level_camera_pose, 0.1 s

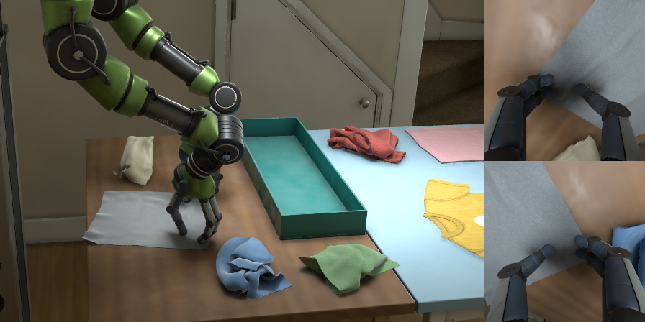R -75 771 1409, 0 100 -1, 89 -1 -46, 32, tips 0 -25 145, 12 23 146, -12 24 146. L -77 771 1591, 0 100 0, -84 0 -54, 32, tips 0 25 145, 12 -24 146, -12 -24 146. Base. Camera 788, 1 39 92, 100 -4 0
R481693602500600499589499454032t500500500i500500500m500500500 L481693648500600500416500446032t500500500i500500500m500500500 B500500500

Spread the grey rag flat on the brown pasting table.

R484693604500600499589499455033t500500501i500501501m500501500 L483693650500600500416500445032m500499501
